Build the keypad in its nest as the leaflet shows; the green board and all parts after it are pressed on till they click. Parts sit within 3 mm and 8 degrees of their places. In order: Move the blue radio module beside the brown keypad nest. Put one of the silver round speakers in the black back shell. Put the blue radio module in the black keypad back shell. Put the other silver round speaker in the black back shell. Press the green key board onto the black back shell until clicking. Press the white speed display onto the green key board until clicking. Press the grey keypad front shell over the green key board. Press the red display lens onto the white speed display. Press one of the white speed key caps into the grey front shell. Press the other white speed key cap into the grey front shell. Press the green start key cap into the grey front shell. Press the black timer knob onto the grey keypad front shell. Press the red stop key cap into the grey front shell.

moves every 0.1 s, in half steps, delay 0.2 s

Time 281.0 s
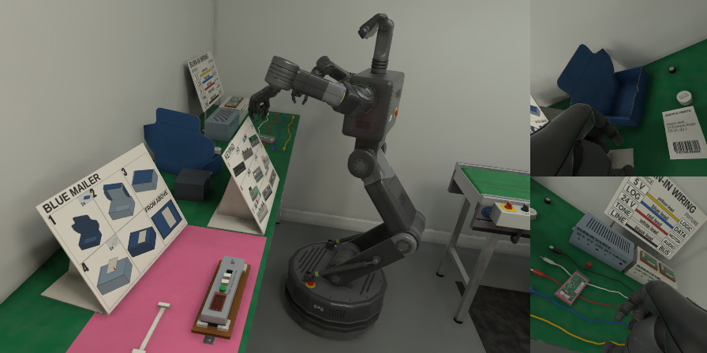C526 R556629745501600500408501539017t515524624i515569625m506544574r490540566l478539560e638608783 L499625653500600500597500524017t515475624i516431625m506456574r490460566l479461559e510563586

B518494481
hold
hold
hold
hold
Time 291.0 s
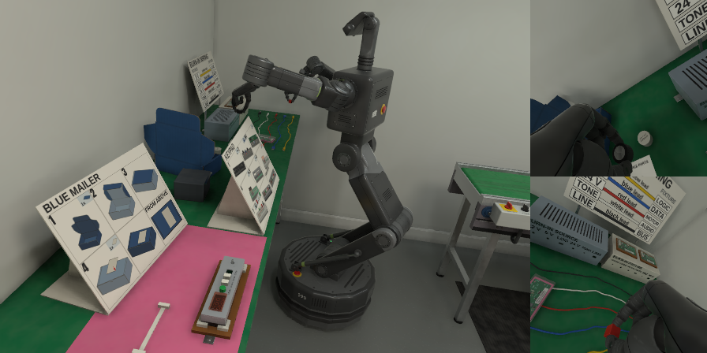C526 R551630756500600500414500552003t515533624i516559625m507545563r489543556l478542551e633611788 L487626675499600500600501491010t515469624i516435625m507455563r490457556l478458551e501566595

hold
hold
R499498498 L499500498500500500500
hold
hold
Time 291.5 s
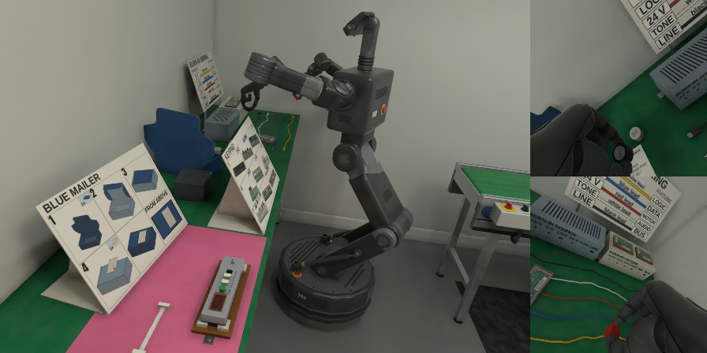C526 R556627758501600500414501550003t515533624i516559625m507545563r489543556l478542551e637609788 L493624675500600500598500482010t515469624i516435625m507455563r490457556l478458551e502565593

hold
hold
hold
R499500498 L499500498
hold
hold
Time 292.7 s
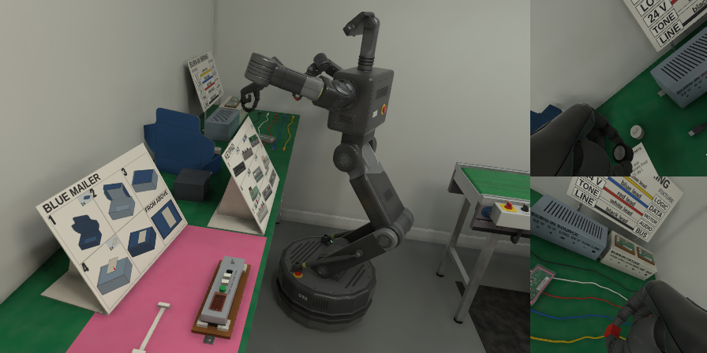C526 R556628755501600499413501549003t515533624i516559625m507545563r489543556l478542551e638609785 L494625671500600499599500483010t515469624i516435625m507455563r490457556l478458551e505565589

B445514518
B439516520
B435517521
B435517521
B437516521
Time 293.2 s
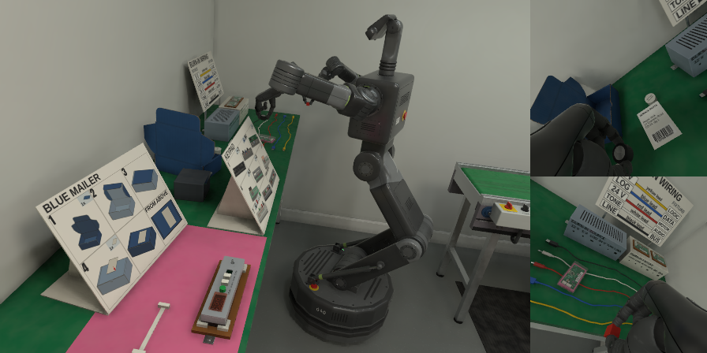C526 R571627728501600500410501544003t515533624i516559625m507545563r489543556l478542551e649609765 L514624640500600500599500490010t515469624i516435625m507455563r490457556l478458551e529565560

B442514520
B450512517
B459510513
Lt502484495 B470508510
B483505506
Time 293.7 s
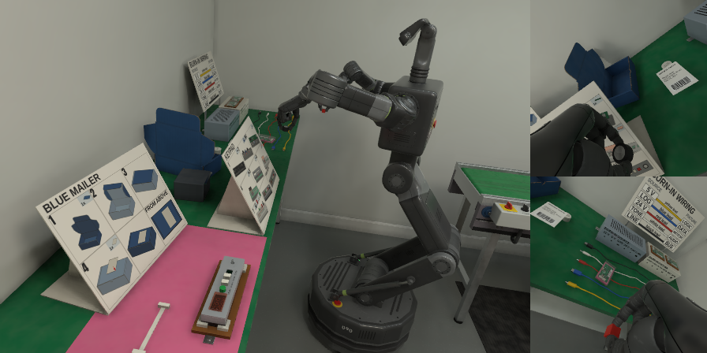C526 R586627703500600500407500538003t515533624i516559625m507545563r489543556l478542551e662609745 L535624612500600500600500496010t515469624i516435625m507455563r490457556l478458551e555565533

B494503502
B499505501
B501509502
B500515504
B499521505
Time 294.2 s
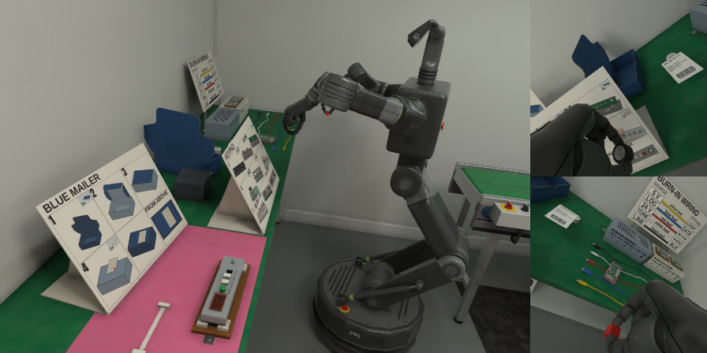C526 R587628699501600499407501537003t515533624i516559625m507545563r489543556l478542551e662609740 L537625607500600499600500497010t515469624i516435625m507455563r490457556l478458551e558565527

B498527506
B498533507
B498538509
B498542510
B498547511
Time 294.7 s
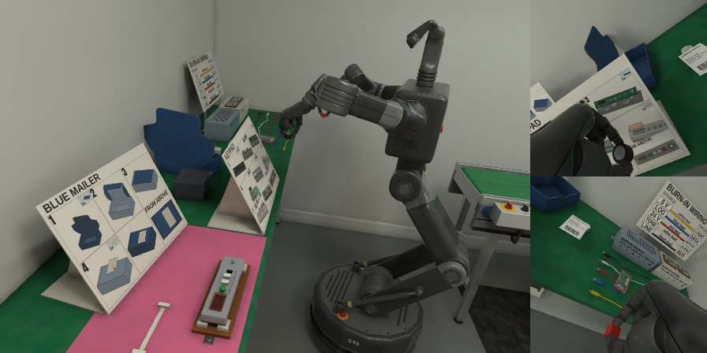C526 R578628681501600500406501534003t515533624i516559625m507545563r489543556l478542551e653609727 L531624588500600500600500500010t515469624i516435625m507455563r490457556l478458551e555565511

B498551512
B498555513
R500496496 L500498496 B497558514
B496562515
B496565515
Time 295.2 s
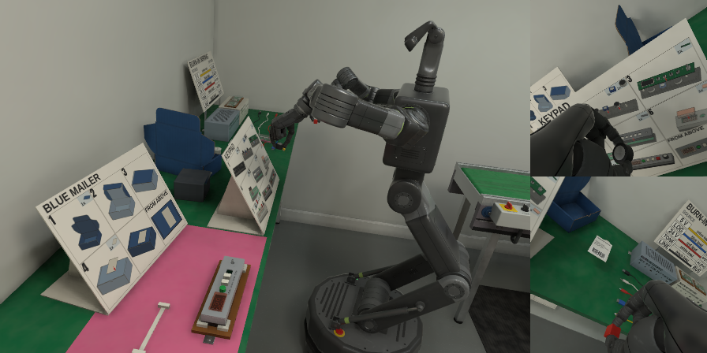C526 R565628656501600499405501530003t515533624i516559625m507545563r489543556l478542551e638609703 L522624561500600500600500504010t515469624i516435625m507455563r490457556l478458551e548565483

B497568516
B497570516
B496570517
B495573517
B496573517
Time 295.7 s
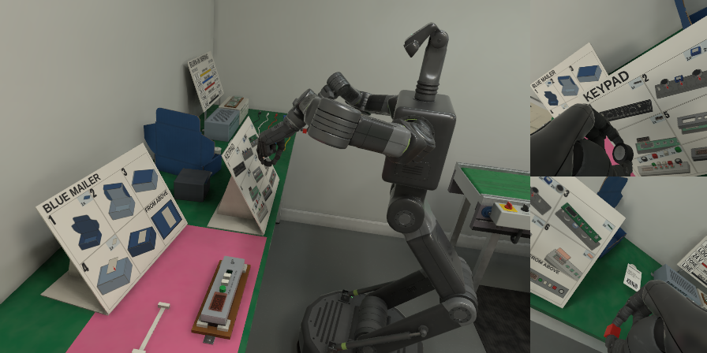C526 R549628618501600500403501525003t515533624i516559625m507545563r489543556l478542551e619609670 L511624521500600500600500510010t515469624i516435625m507455563r490457556l478458551e542565445

B496574517
B496573518
B496573518
B496572517
B496570516
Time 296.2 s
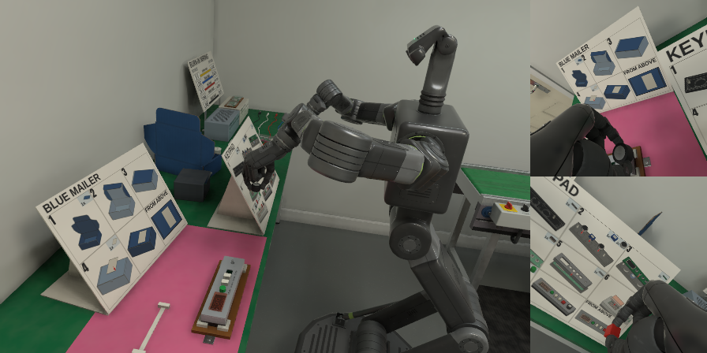C526 R534628577501600500402501519003t515533624i516559625m507545563r489543556l478542551e601609632 L502624477500600500599500516010t515469624i516435625m507455563r490457556l478458551e538565403

B496569516
B496566515
B497564515
B497560514
B497556514
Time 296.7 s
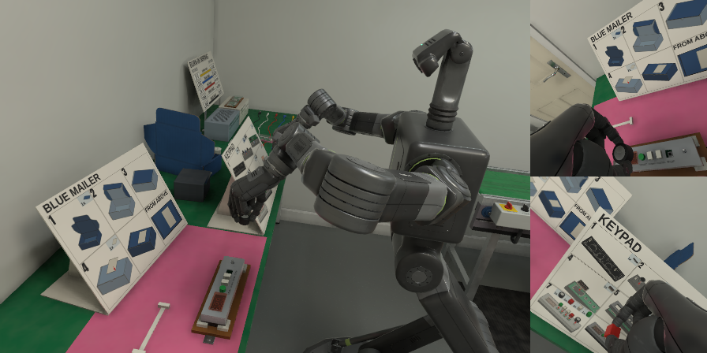C526 R522627534501600500401501513003t515533624i516559625m507545563r489543556l478542551e586609597 L496624433500600500598500522010t515469624i516435625m507455563r490457556l478458551e537565365

B497552512
B498549512
B498544510
B498539509
B498534508
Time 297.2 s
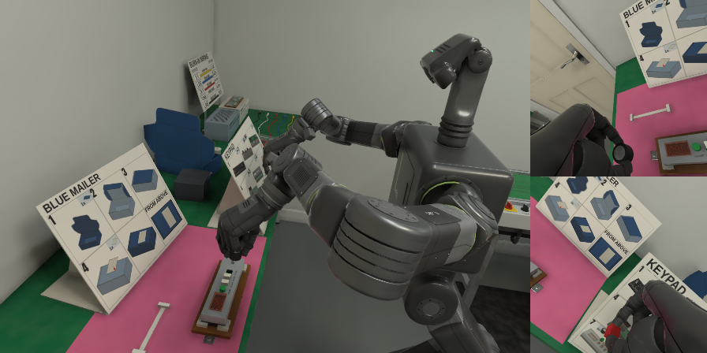C526 R516627507501600500400501509003t515533624i516559625m507545563r489543556l478542551e576609570 L494624405500600500597500526010t515469624i516435625m507455563r490457556l478458551e537565336

B498530507
B499524506
B499518504
B500512503
B500507502
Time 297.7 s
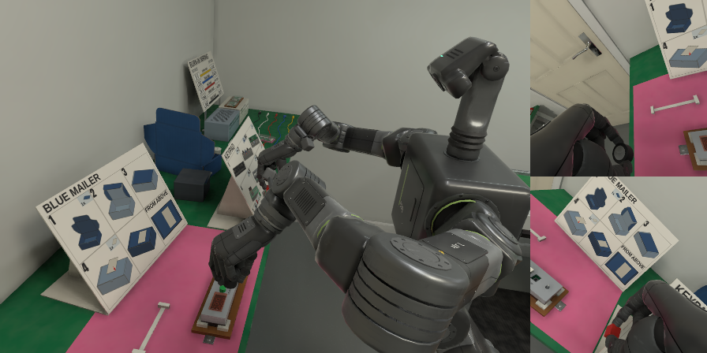C526 R512627491501600500400501506003t515533624i516559625m507545563r489543556l478542551e572609555 L493624388500600500596500528010t515469624i516435625m507455563r490457556l478458551e538565320

hold
hold
hold
hold
hold
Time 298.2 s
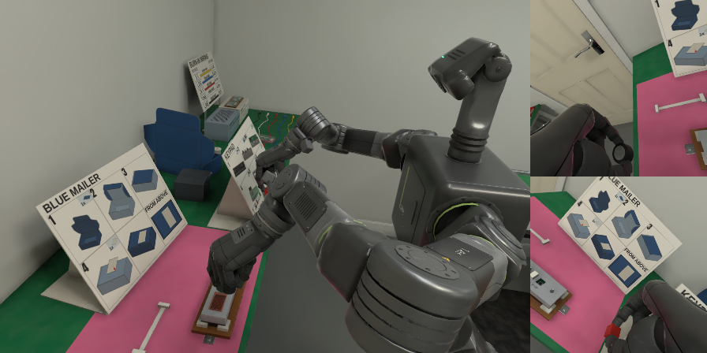C526 R512628489501600500400501506003t515533624i516559625m507545563r489543556l478542551e571609553 L493624387500600500596500528010t515469624i516435625m507455563r490457556l478458551e538565318

R487514476500502500500
R472530453500506500500
R459546435500508500500
R454552429500510500500
R455554423500508500500
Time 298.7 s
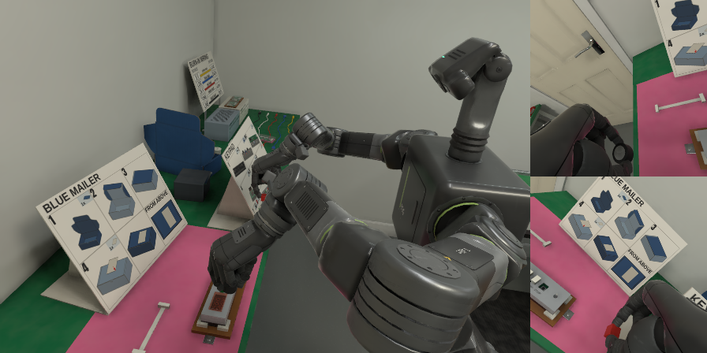C526 R506634480501600500400501510003t515533624i516559625m507545563r489543556l478542551e563613546 L493624387500600500596500528010t515469624i516435625m507455563r490457556l478458551e538565318

R457554421500508502500
R457554423500508502500
R457556423500506502500
R460558425500506502500e462524428
R466560428
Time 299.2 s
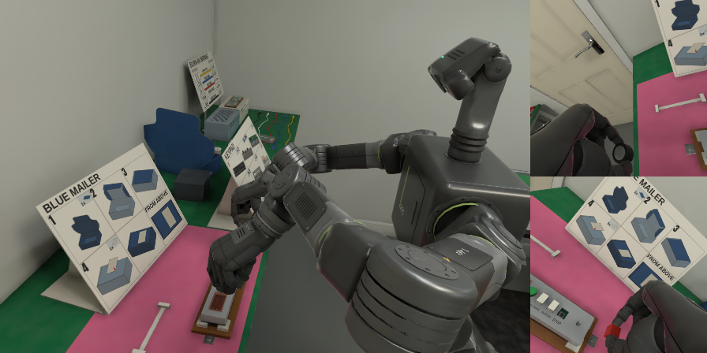C526 R494649461501600500401501516003t515533624i516559625m507545563r489543556l478542551e550622528 L493624386500600500596500528010t515469624i516435625m507455563r490457556l478458551e538565318

R476562445500504502500
R487562461
R495550480
R499536492
R502518500498500500500
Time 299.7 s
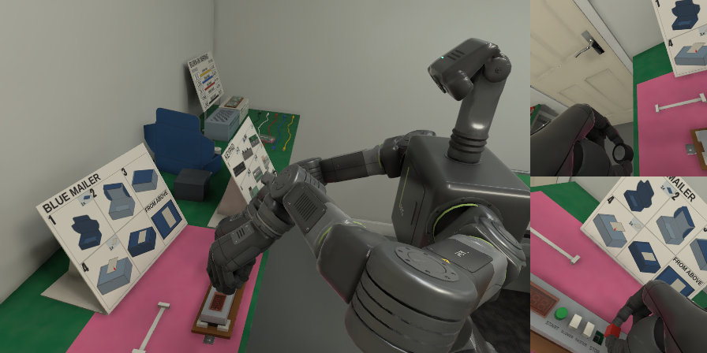C526 R489662450501600501402501519003t515533624i516558625m507545563r489543556l478542551e546629516 L493625386500600500596500528010t515469624i516435625m507455563r490457556l478458551e538565318

hold
hold
hold
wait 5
R507502507
R511506509500498502500
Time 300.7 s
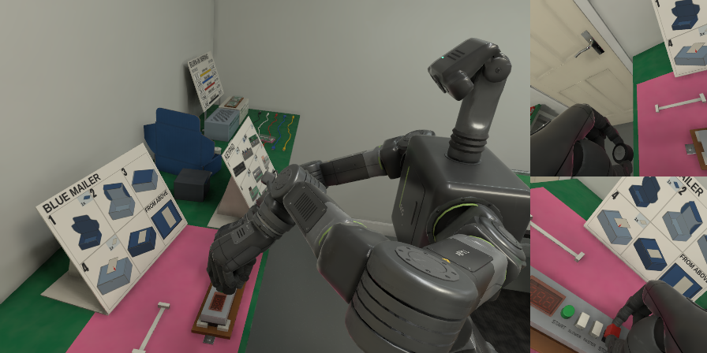C526 R488665450501600500402501519003t515533624i516558625m507545563r489543556l478542551e547630516 L493625386500600500596500528010t515469624i516435625m507455563r490457556l478458551e538565318

R509506509
hold
hold
hold
R502498500498500500500
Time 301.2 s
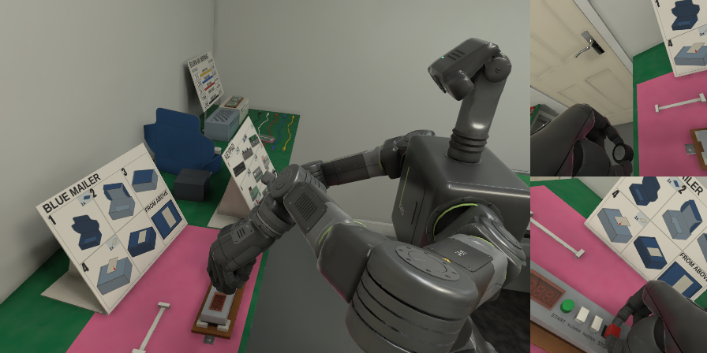C526 R490666451500600500402500518003t515533624i516558625m507545563r489543556l478542551e548631518 L493624386500600500596500528010t515469624i516435625m507455563r490457556l478458551e538565318

R502500498
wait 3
R500498502500498500500
hold
R502500502
R504502501
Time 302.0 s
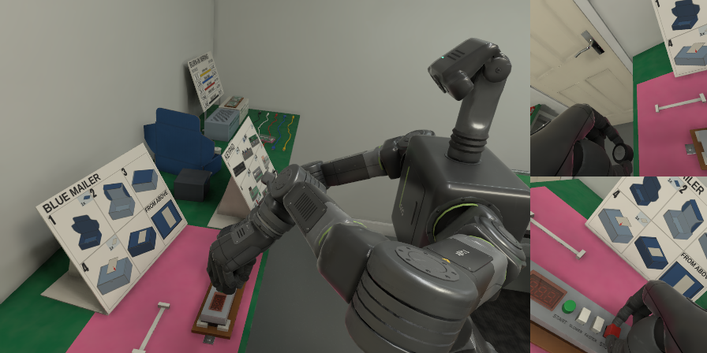C526 R489666450500600499401500517003t515533624i516558625m507545563r489543556l478542551e548631518 L493624386500600500596500528010t515469624i516435625m507455563r490457556l478458551e538565318

R502506502t502516495i503485495
R500506502
hold
hold
hold
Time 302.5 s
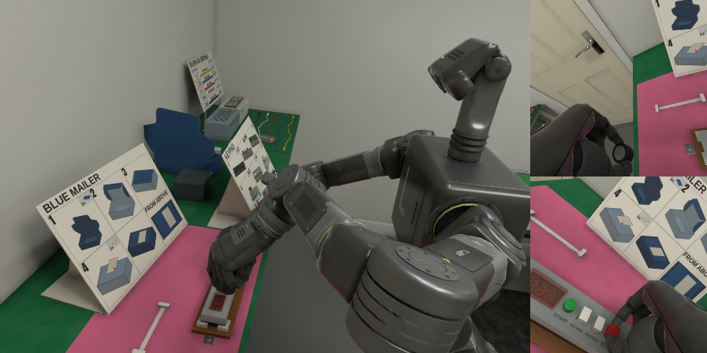C526 R489668450500600499401500517003t515534624i517559626m507545563r489543556l478542551e548631518 L493624386500600500596500528010t515469624i516435625m507455563r490457556l478458551e538565318

Rt501508498i501492497
Rt500499500i500499500
Ri500501500
Rt500499500i500502500
Rt500499500i500502500
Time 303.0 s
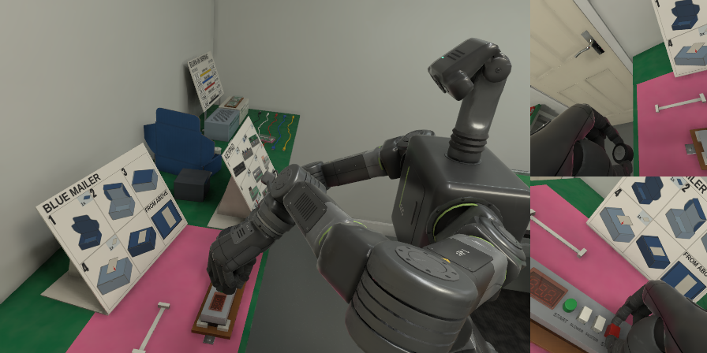C526 R489668450500600499401500517006t515532624i517561626m507545563r489543556l478542551e548631518 L493624386500600500596500528010t515469624i516435625m507455563r490457556l478458551e538565318

Rt500498500i500502500
Rt500497500i499502500 Lt503484496i502518494
Rt500498500i499503500m500499503r500499502l500499501
Rm500499507r500498506l501498504
Rm500498505r500499505l500499503
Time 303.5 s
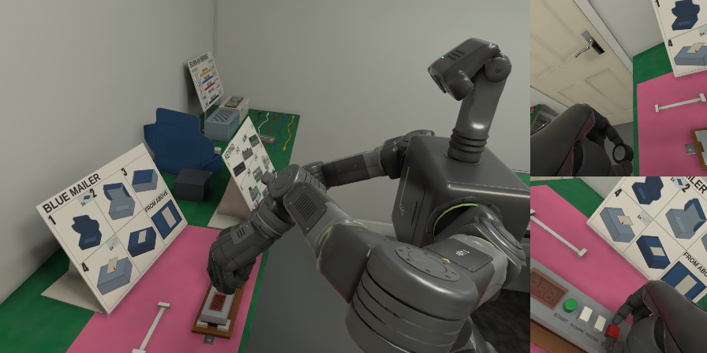C526 R489668450500600499401500517010t515529624i516564626m507545563r490542556l478542551e548631518 L493624386500600500596500528010t516470624i515435625m507455563r490457556l478458551e538565318

R504488503501500504500t500499500i499500499m500500506r500499503l501498505
R506470503501500508500m499500505r500500502l500500503e497486506
R506466503501500510500i499500500l500500502 Lt500483494
R504478501r500500502l500500502
R504494501500500502500m500500501r500500502
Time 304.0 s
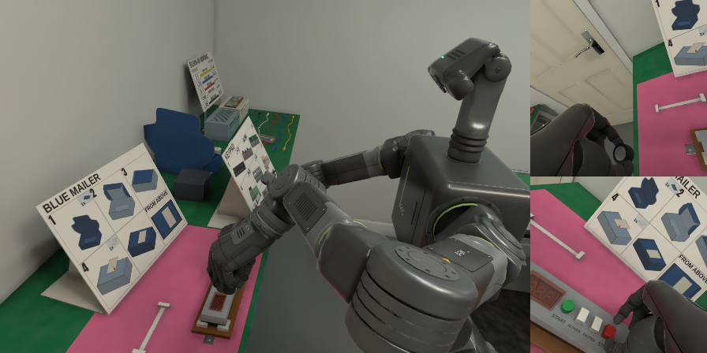C526 R490664451496600500402496517011t515529624i515565625m506543573r490541562l478540557e548629519 L493624386500600500596500528010t517470625i515435625m507455563r490457556l478458551e538565318

Rm500500501
R502498500r500500502l501500501
Rr500500502
Rl501499501
hold
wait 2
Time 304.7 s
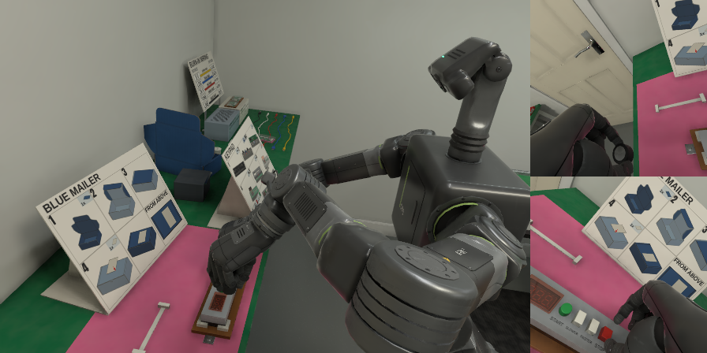C526 R490663450495600500402495517011t515528624i515565626m506543574r490540566l479539560e548629519 L493624386500600500596500528010t516470624i515435625m507455563r490457556l478458551e538565318

R500500500t500504501i501494500
R500502500
Rt500504500i500494500
R502502502t500506500i500494500
R503504504t500502499i500498499
R503508504t500509497i501492497m500500499r500500499l500500499
R502510502t500502500i500499500m500500501r500500501l500501500
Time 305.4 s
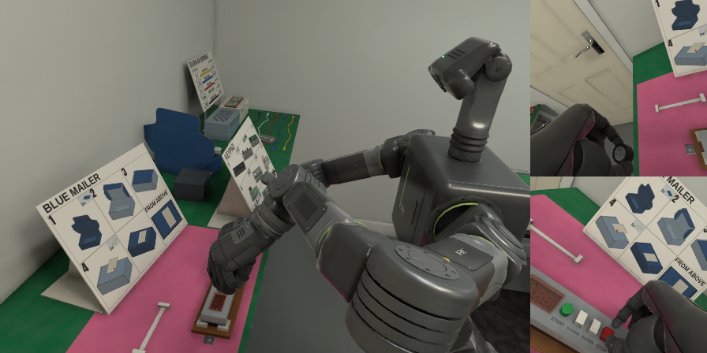C526 R490664450495600500402495517000t515535625i516557626m506543574r490540566l479539560e548630519 L493624386500600500596500528010t516470624i515435625m507455563r490457556l478458551e538565318

R504512501t500504499i500496499m501500500r501500500l500501500
R502512502t501509497i502490496m500500498r500500498l500500498
R502512502t501510496m500500497r500500497l500500497
R502514502t501507498i502492497m500500497r500500497 Lt500483495
Rt501509497i501490496m500500497r500500497l501501498
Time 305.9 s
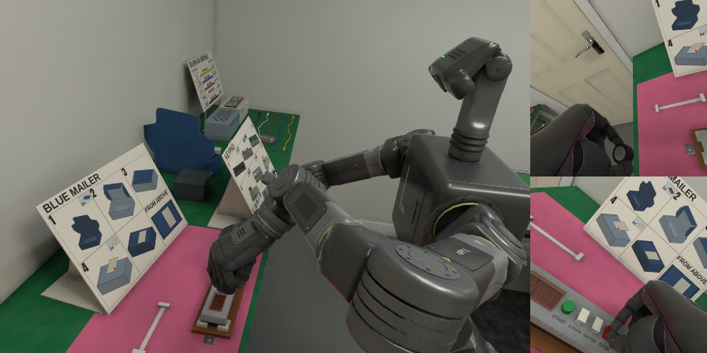C526 R489666451494600500402494517000t515539623i517553624m506543572r490540564l479539558e549631519 L493624386500600500596500528010t516470624i515435625m507455563r490457556l478458551e538565318

Rt501509497i501489496m500500497r500500497l501501498
Rm500500497l501501498
Rm500500497r500500497l500500498
Ri502490496m500500497l500500498
R504512501t502508498i502491497m500500497r500501497l500500498
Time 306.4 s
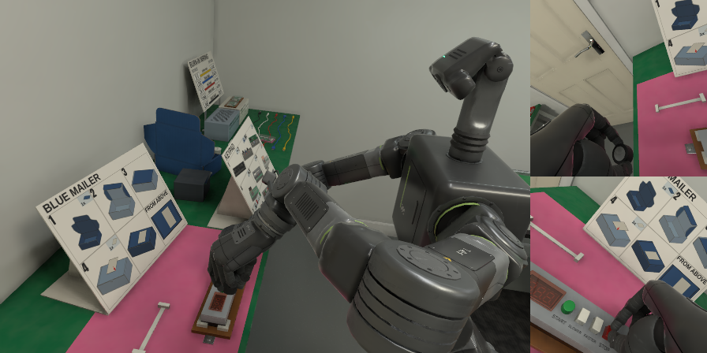C526 R489666450494600500402494517000t515539623i516554625m506544567r490540559l479540554e549631519 L493624386500600500596500528010t514470624i515435625m507455563r490457556l478458551e538565318

R504508501t501506498i501493497m500500499r500500499
R506502499t501497500i500502499m500500502r500500502l500500502
R504486499t500488501i499511500m500500507r500499504l500499504
R504462499t500485502i499514501r500500507l500499503
R508436513t500487501i499513501m500500505l501498503
R515426534500498500500i499506500l501499503e494464533
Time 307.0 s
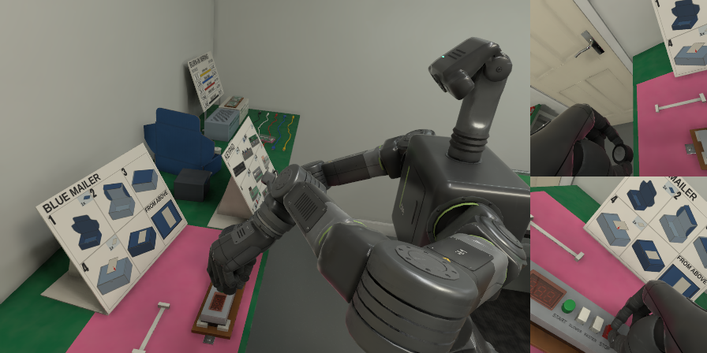C526 R490665450495600500402495517003t515534624i516560625m506544570r490540561l479540555e548630518 L493625386500600500596500528010t514470624i515435625m507455563r490457556l478458551e538565318

R523432564500498498500t500498500m500500502r500500502l500499502e512462559 L502504518500506500500
R530438589500496498500l500500501e531464579 L500518544500514498500
R538448602499496496500l500500501e550468590 L498530573500522498500
R538456606499494496500 L498538591500528498500
R538458604499494496500l500501501 L497538599500530498500
